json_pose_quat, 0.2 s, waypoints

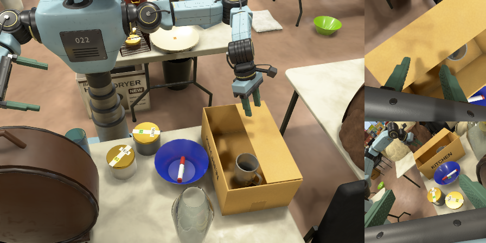R 421 -71 452, -1 92 -39, 91 -15 -39, 110. L 387 557 251, 28 26 -92, 68 -73 1, 51. Camera 1060 217 967, -67 10 -74, 14 99 0
{"right": {"position": [0.421, -0.071, 0.452], "rotation": [0.469, -0.698, -0.454, -0.294], "gripper": 0.110}, "left": {"position": [0.387, 0.557, 0.251], "rotation": [0.069, -0.912, -0.361, -0.183], "gripper": 0.051}}

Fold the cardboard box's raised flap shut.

{"left": {"position": [0.369, 0.543, 0.285], "gripper": 0.091}}
